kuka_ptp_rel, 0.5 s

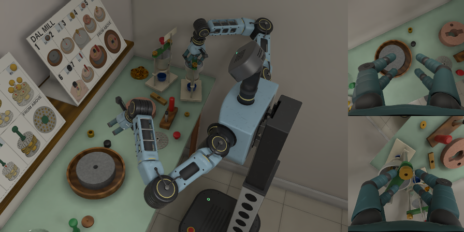R joints 136 69 -119 119 -78 93 167, 423 -296 261, 14 -7 -99, 52 86 2, 35, tips 18 -25 131, 19 26 131, -19 24 130, -19 -24 130. L joints 112 81 -88 128 -94 81 -59, 466 283 300, 55 -7 -83, -27 -96 -10, 39, tips 18 27 131, 19 -28 131, -19 -27 131, -19 27 131. Torso joints 733. Base. Camera -149 1011 1386, 31 -61 -73, -87 -49 4

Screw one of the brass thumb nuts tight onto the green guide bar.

R: PTP_REL {A1 -2.87, A2 1.90, A3 3.46, A4 -1.89, A5 5.71, A6 -2.90, A7 -59.35}
R: GRIP(34.3)
L: PTP_REL {A1 0.09, A2 -0.06, A3 0.08, A4 -0.11, A5 0.13, A6 0.12, A7 -0.06}
L: GRIP(39.4)
SET_torso({t1 -1.0})
